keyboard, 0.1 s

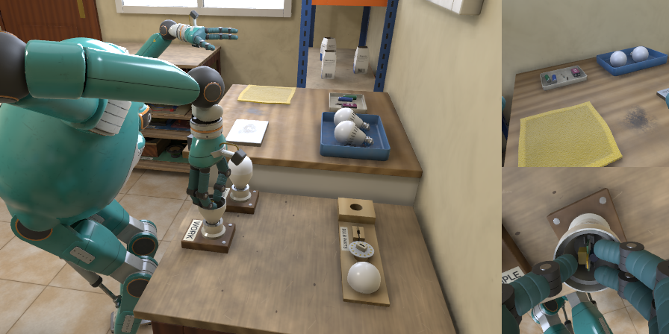R -77 434 659, 2 100 1, -52 2 -86, 13, tips 0 -15 144, 12 15 146, -12 15 145. L -96 253 1379, 87 7 -48, -49 15 -86, 126, tips 0 75 145, 12 -74 147, -12 -74 147. Base. Camera 538, 0 48 88, 100 0 0

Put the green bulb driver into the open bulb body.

R> r2 w1 z18 thumb 0 1 0 index 0 1 0 middle 0 0 -1
